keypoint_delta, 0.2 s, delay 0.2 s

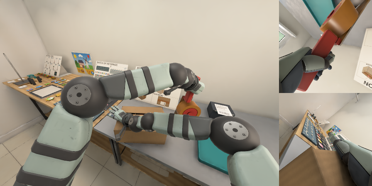R -134 427 391, -31 88 35, -59 -47 65, 24, tips 48 87 62, 22 118 85, 3 129 86, -15 122 81. L 258 210 429, 23 20 95, -83 -47 30, 0, tips 43 -53 84, 16 -33 98, 5 -22 68, -6 -19 67. Base. Head 15 31. Camera 496, 0 51 86, 100 0 0

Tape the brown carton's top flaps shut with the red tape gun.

R501503502497499501502504495t498500501i500502497m500500500r500500501 L500500502497500501505504498t498491493i501501499m500501494r500500495 B500500500 E499501
